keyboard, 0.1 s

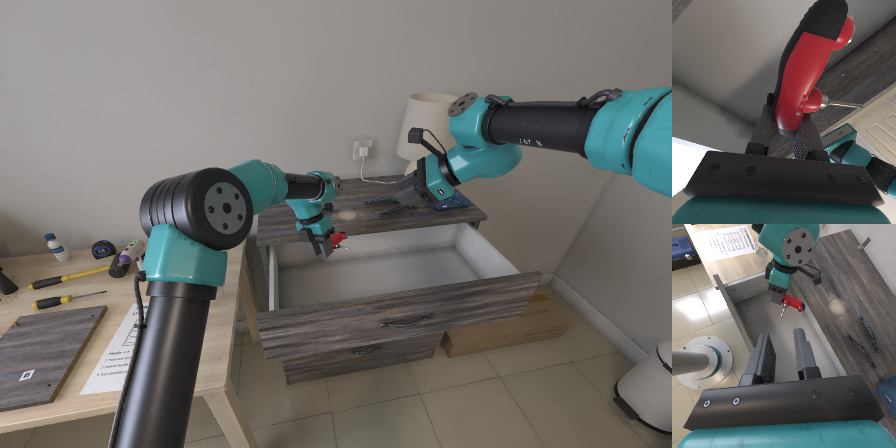R 151 300 560, -70 64 32, 17 -30 94, 26. L -38 532 634, 28 94 -17, 77 -33 -54, 27. Camera 739, 0 57 82, 100 0 0

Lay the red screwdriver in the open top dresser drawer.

L> a1 f22 w2 i2 e2 j3 x27
